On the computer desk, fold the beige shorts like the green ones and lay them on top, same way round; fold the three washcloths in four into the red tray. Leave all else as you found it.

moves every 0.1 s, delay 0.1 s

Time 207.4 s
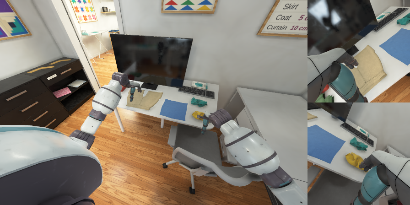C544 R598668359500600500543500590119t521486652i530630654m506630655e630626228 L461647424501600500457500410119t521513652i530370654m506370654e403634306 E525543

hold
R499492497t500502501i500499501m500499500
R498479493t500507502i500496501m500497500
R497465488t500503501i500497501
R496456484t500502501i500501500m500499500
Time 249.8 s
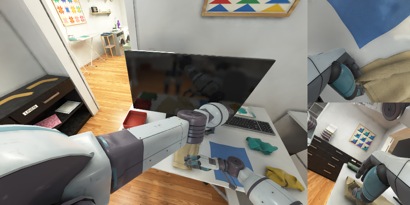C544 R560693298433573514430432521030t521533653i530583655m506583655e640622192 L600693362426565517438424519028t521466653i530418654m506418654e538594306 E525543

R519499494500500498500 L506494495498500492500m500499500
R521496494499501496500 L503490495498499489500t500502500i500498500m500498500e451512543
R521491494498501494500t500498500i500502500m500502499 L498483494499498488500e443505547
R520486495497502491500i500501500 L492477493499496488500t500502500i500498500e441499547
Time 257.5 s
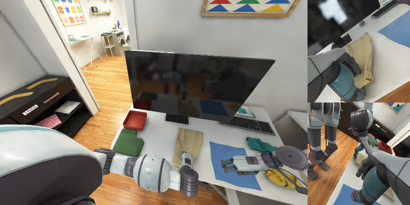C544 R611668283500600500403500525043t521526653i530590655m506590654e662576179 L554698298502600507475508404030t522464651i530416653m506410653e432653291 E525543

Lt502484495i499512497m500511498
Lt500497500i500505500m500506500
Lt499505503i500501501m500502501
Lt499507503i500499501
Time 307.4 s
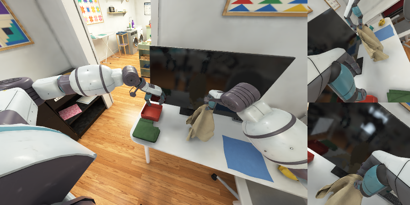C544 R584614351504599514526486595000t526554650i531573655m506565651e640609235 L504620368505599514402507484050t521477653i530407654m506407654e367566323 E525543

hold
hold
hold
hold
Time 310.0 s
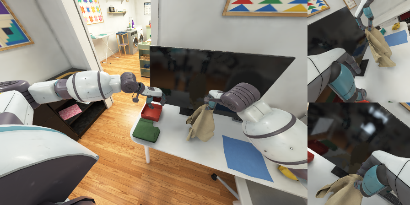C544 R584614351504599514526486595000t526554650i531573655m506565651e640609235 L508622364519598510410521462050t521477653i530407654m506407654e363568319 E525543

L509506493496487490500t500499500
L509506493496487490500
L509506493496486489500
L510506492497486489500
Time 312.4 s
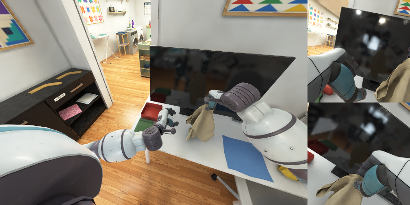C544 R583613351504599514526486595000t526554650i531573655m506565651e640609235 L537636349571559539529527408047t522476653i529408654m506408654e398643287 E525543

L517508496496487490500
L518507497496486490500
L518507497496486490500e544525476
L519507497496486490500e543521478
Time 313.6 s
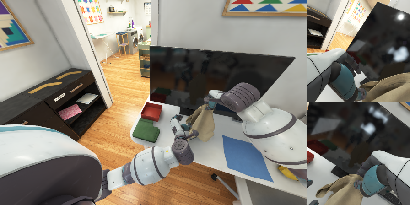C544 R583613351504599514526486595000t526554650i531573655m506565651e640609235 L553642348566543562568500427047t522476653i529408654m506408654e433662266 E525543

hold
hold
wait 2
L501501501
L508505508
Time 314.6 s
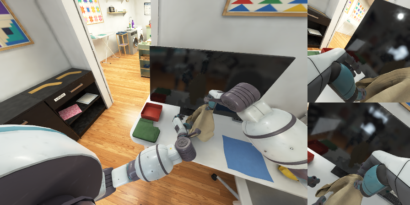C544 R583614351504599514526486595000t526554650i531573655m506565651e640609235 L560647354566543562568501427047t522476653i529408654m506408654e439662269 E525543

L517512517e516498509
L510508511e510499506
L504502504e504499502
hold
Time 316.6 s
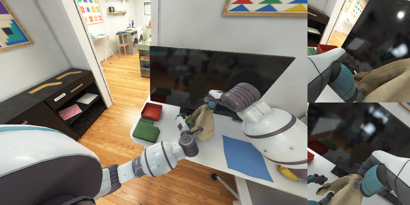C544 R584614351504599514526486595000t526554650i531573655m506565651e640609235 L564650359566543562568501427047t522476653i529408654m506408654e444662272 E525543

Li500502500m500501500
Lt501485498i500509499m500505499
Lt500498500i500502500m500502500
Lt500495499i500504499m500503499
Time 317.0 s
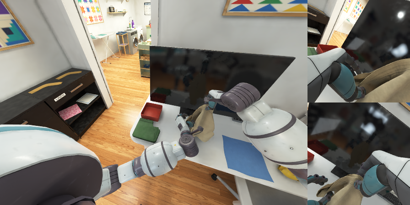C544 R584614351504599514526486595000t526554650i531573655m506565651e640609235 L564650359566543562568501427033t522466652i529415654m506412654e444662272 E525543

Lt499505501i500498501m500499501
Lt499499501i500502501m500503501
Lt500502501i500499501m500499501
Lt501490498i500506499m500504499
Lt500498500i500502500m500503500
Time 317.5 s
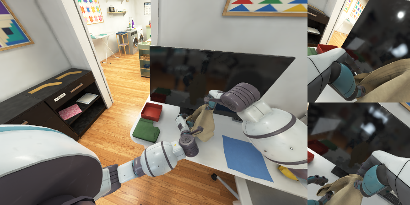C544 R583614351504599514526486595000t526554650i531573655m506565651e640609235 L564650359566543562568501427033t522468653i529415655m506413655e444662272 E525543

Lt500496500i500505500m500505500
Li500503500m500505500
Lt500495499i500505499m500502499
Lt501482495i500513497m500507498
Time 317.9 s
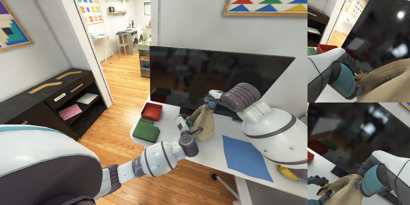C544 R583614351504599514526486595000t526554650i531573655m506565651e640609235 L564650359566543562568501427023t522464653i529420654m506419654e444662272 E525543

Lt503471490i500519494m500510497
Lt502477492i500515495m500508497
Lt502481492i500513494m500508497
Lt503481492i500515494m500505498
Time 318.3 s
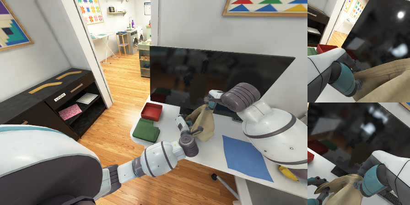C544 R583614351504599514526486595000t526554650i531573655m506565651e640609235 L564650359566543562568501427000t522448649i530429652m506428651e444662272 E525543

Lt503481492m500505499
Lt503480492i499517494
Li499519493m501504499
Lt503479491m501505499
Li499520492
Lt503478490i498521492m500506498
hold
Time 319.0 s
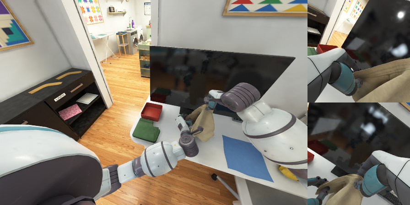C544 R583614351504599514526486595000t526554650i531573655m506565651e640609235 L564650359566543562568501427000t522447650i532430654m506433651e444662272 E525543

Lt503477490m500506498
Lt503476490i497521491
hold
Lt503475489i498522491m500506498
Li501523491
Lm501508497
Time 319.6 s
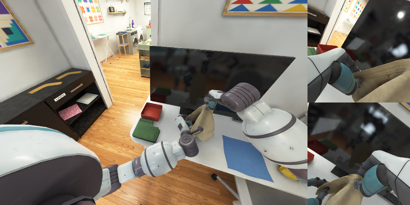C544 R583614351504599514526486595000t526554650i531573655m506565651e640609235 L564650359566543562568501427000t520447650i528429654m505432652e444662272 E525543

Lt505474488i500524490
hold
hold
hold
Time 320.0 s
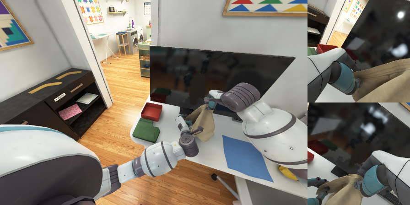C544 R583614351504599514526486595000t526554650i531573655m506565651e640609235 L564650359566543562568501427000t520447650i529430655m506433653e444662272 E525543

R501499500 L499499501500502502500
R501499500500499500500 L498497502500504505500
R502499500500498500500 L496495504501507508500
R503499501500497500500 L496494504501509509500
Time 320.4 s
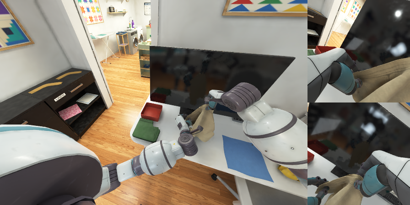C544 R584613352504599514525485596000t526554650i531573655m506565651e641609235 L564649359566547558564505423000t520447650i529430655m506433653e441661275 E525543

R504498502500497499500 L495492505501511511500e480490525
R505498502500497499500 L496491506500511512500e481488529
R505499503 L496490507501512512500
R506498504500498500500 L497490508501512512500
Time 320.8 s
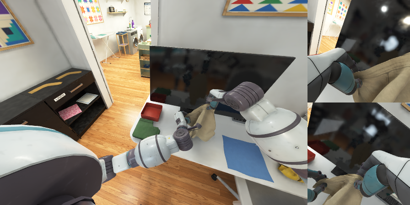C544 R586613352504599514521485597000t526554650i531573655m506565651e642608234 L562646361566557549550515415000t520447650i529429655m506433653e434656285 E525543

R506498504500497500500 L497489508501512512500m501508496
R506499504500497499500 L497488508500511512500
R507500505500497499500 L498488508500511512500
R506499505500497500500 L499487509501512512500e488479532
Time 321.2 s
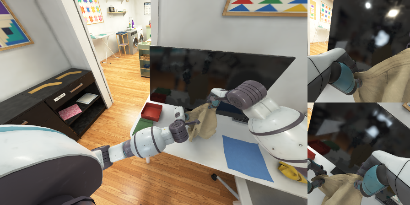C544 R588612354505599514517485597000t526554650i531573655m506565651e643606234 L561642364563567539533523408000t520447650i529429655m506433653e428650296 E525543

R507498506500497500500 L499487510501512512500m500508496e488477533
R507499506500497500500 L498487509501512512500e489476532
R507500506500497500500i498475490 L499487508500512512500
R507500506500496499500 L499486509500512513500
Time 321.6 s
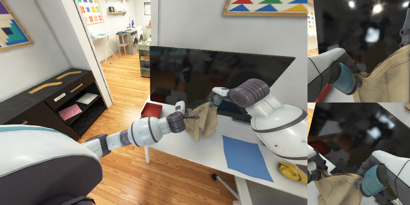C544 R591612356504599514513486598000t525554650i529573655m506565651e644605233 L560638367556577530512529405000t520447650i528429655m505433653e424641308 E525543

R508499508500496499500 L500484510501512512500
R510499509500496500500t502525489m500495498 L500483512501511512500
R510500509500497500500 L500483513500511512500
R510499510500497500500i503474489 L501482514500512512500
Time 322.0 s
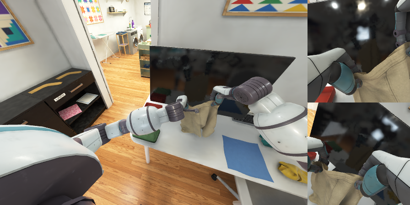C544 R595612360504599514507486599000t524555650i526574655m505565651e645604234 L560631371546586523492530405000t520447651i528429655m505433653e423631320 E525543

R510500511500496499500 L502482514500512512500e501469529
R511500513500496499500t502525488m501494498 L503482515501512512500e503469529
R511499513500496499500i504473489 L504481515501511512500e506470527
R511500513500497500500 L505484515500512512500
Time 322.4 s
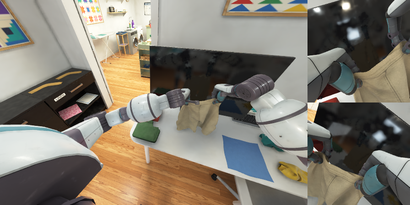C544 R599612365505599513502487599000t524555650i526574655m505565652e645602236 L561625377534592518472528408000t521447651i528429655m505433653e424619331 E525543

R511499514500497500500 L507483515500512512500t505473488
R511500514500497500500t500526488 L508484516501512512500
R512501515501497500500 L510486517501511512500
R512501516501497499500i498472489e500494507 L511487519501511512500m501508496
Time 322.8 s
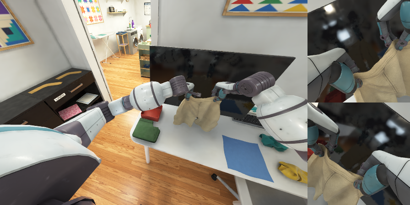C544 R604612371504599513497487599000t527555651i530574656m506563651e644601238 L563619383520597515452523415000t521447651i528429655m505433653e430608340 E525543

R512501516m501496498 L512488519501511511500i501525489
R511501516500498500500t499526487i496472488m501496498 L511489519501510510500
R509502513500498500500i490476489m500495498 L509492516500508509500
R507501511m500495498 L507493513500506507500
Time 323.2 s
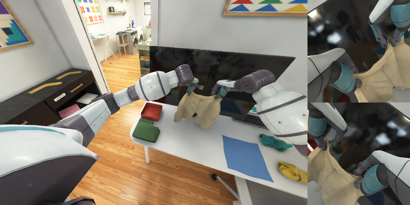C544 R608613377504599513494487599000t524556650i537570655m506562651e644599242 L567615391507599514438515423000t519448651i524429655m506433653e437599346 E525543

Ri492476489 L504495507
R501501501
hold
Ri487480491
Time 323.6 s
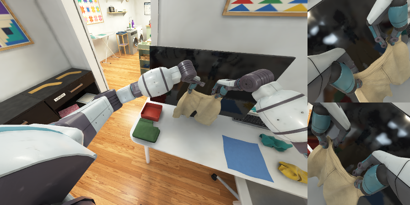C544 R609613379505599514494487599000t525556650i541567655m506562651e643599243 L568614393504599513436513425000t520448651i525429655m506433653e439598347 E525543

R500499500 L500500500
Rt502525488i490478490
R500501501i499471488
R500501501 L501500501
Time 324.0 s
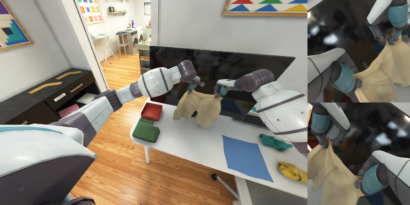C544 R609613379505599514494486599000t524556651i526574656m506562651e643599243 L568614393505599513436513424000t520448651i525429655m506433653e439598347 E525543

R500501501
Rt502526487i502470487 L500500500
hold
hold
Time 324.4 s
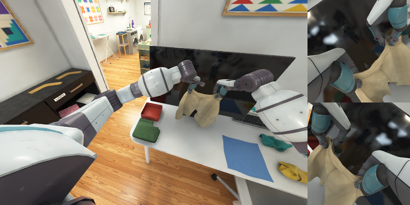C544 R609614379505599514494486599000t526556651i530574657m506562652e643599243 L568614393505599514436513424000t520448651i525429655m506433653e439598347 E525543

hold
L500500500
hold
hold
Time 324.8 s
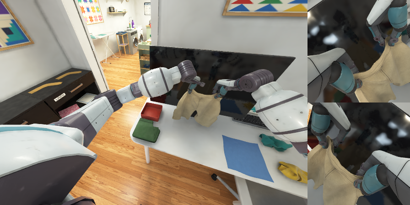C544 R609614379505599514494486599000t527556651i531574657m506561651e643599243 L568614393505599514436513424000t520448651i525429655m506433653e439598347 E525543

hold
hold
hold
hold
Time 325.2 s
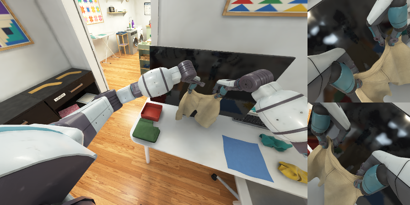C544 R609614379505599514494486599000t527556651i531574657m506561651e643599243 L568614393505599514436513424000t520448651i525429655m506433653e439598347 E525543

hold
hold
hold
hold
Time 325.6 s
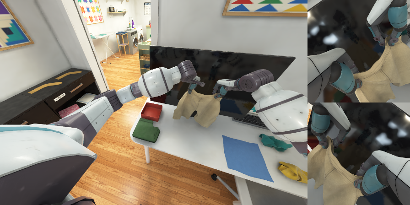C544 R609614379505599514494486599000t527556651i531574657m506561651e643599243 L568614393505599514436513424000t520448651i525429655m506433653e439598347 E525543

hold
hold
hold
hold
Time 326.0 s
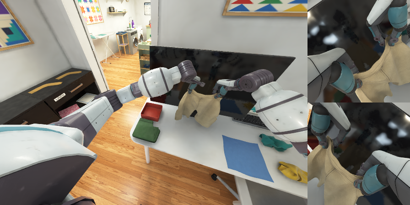C544 R609614379505599514494486599000t527556651i531574657m506561651e643599243 L568614393505599514436513424000t520448651i525429655m506433653e439598347 E525543

hold
hold
hold
hold
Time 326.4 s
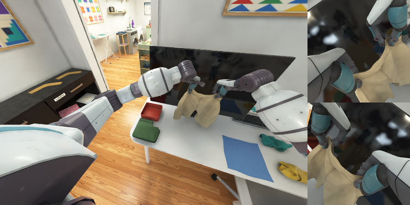C544 R609614379505599514494486599000t527556651i531574657m506561651e643599243 L568614393505599514436513424000t520448651i525429655m506433653e439598347 E525543

hold
hold
hold
hold
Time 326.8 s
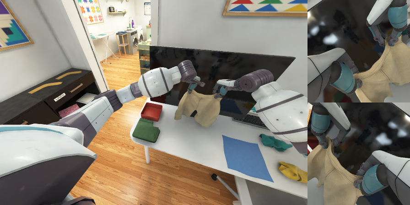C544 R609614379505599514494486599000t527556651i531574657m506561651e643599243 L568614393505599514436513424000t520448651i525429655m506433653e439598347 E525543

hold
hold
hold
hold
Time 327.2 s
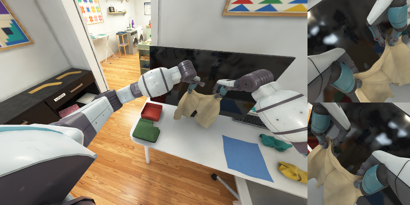C544 R609614379505599514494486599000t527556651i531574657m506561651e643599243 L568614393505599514436513424000t520448651i525429655m506433653e439598347 E525543

hold
hold
hold
hold
